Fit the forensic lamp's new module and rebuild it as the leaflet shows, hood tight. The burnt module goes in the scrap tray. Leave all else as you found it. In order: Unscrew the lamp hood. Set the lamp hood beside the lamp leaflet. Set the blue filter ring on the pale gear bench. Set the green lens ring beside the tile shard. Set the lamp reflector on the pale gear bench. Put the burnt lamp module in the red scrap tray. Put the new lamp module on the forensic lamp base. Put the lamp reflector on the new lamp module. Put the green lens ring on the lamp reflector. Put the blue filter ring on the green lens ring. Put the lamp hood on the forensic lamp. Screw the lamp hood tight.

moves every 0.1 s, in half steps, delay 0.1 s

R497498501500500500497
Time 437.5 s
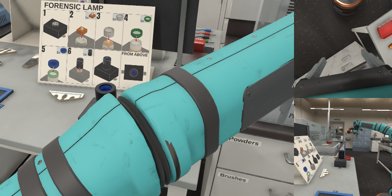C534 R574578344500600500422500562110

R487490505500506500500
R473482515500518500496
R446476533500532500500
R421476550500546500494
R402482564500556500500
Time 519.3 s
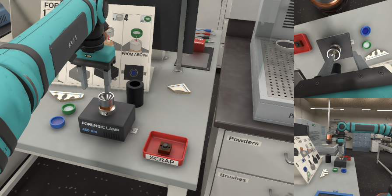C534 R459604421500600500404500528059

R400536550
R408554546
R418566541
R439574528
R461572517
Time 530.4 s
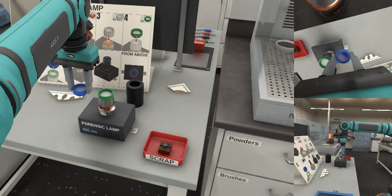C534 R455600416500600500404499528043

R577482495
R544506496
R519520496
R504518498
hold
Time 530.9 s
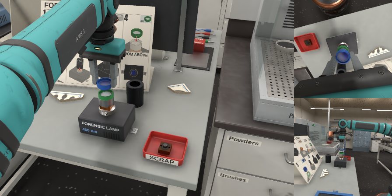C534 R470597416500600500404500528043

hold
hold
R501504496
R501510496
R501514496
R499512497
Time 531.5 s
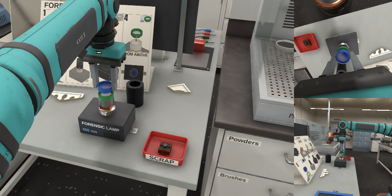C534 R470599416500600500404500528043

R499512497
R499510497
hold
hold
hold
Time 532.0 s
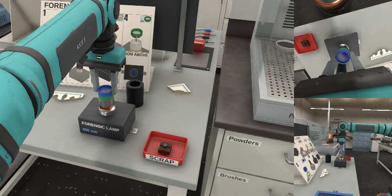C534 R470602415500600500404500528043

R501498498500500500517
hold
hold
R501498496
hold
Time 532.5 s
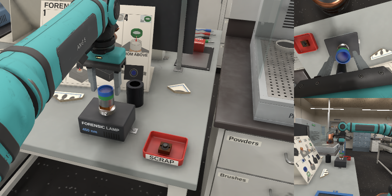C534 R470603416500600500404500528060

hold
hold
R500478500500498500500
R505460506500492500507
R522460532500472500500
R541476560500450500509
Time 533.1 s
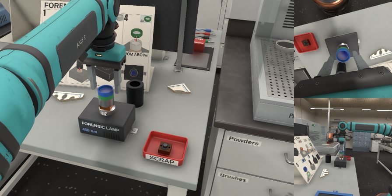C534 R471600416500600500404500526065

R557498586500434500500
R562514596500426500500
R564526598500424500500
R560534593500426500500
R551544574500434500500
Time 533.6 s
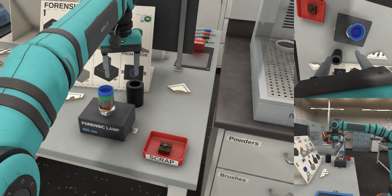C534 R482599434500600500402500478074

R536548554500446500500
R521544526502464501500
R509536511502482501500
R503520499
R499508497500498500500
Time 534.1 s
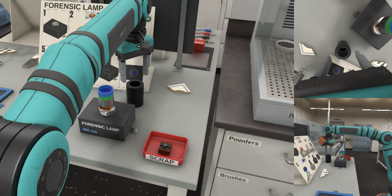C534 R490610446500600500418500443074

hold
hold
hold
R499512497
R501528496
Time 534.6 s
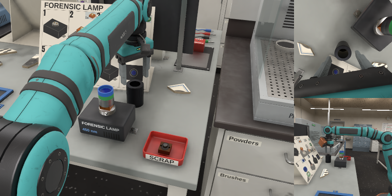C534 R490611446500600500418500442074

R501540496
R501542496
R499540497
R499538497
R501528498
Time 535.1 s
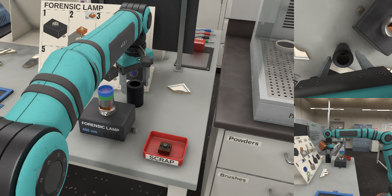C534 R490622446500600500418500442074

R499522497
hold
hold
hold
R502498497500500500460
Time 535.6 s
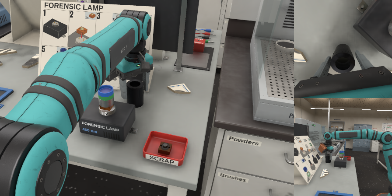C534 R490625446500600500418500442074

R502498497500500500460
R501498498500500500460
R499498497500500500490
R499498497500500500490
R499498497500500500490
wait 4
R499478497500490500500
R499454494500476500500
